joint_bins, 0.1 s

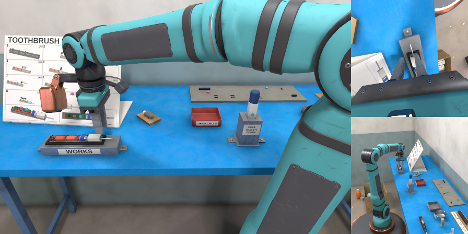R joints -56 -12 115 0 77 -32, 321 390 74, 0 0 -100, -100 3 0, 27. Camera -250 168 460, 85 1 -53, 1 -100 0

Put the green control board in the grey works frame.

140 125 130 129 129 125 62
